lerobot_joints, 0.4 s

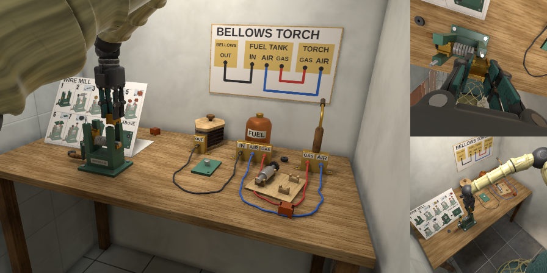R joints 119 17 53 93 119 63 65, 769 21 210, 0 0 -100, -8 -100 0, 31. Torso joints 670. Base. Camera -70 -508 474, 91 23 -34, 26 -97 3
{"j1.pos": 118.6, "j2.pos": 16.7, "j3.pos": 52.7, "j4.pos": 93.3, "j5.pos": 119.1, "j6.pos": 63.4, "j7.pos": 65.1, "grip.pos": 27, "t1.pos": 670.2, "forward.pos": 0.0, "left.pos": 0.0, "turn_left.pos": 0.0}

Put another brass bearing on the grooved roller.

{"j1.pos": 118.3, "j2.pos": 16.8, "j3.pos": 52.7, "j4.pos": 93.3, "j5.pos": 118.6, "j6.pos": 62.7, "j7.pos": 64.8, "grip.pos": 19, "t1.pos": 670.2, "forward.pos": 0.0, "left.pos": 0.0, "turn_left.pos": 0.0}
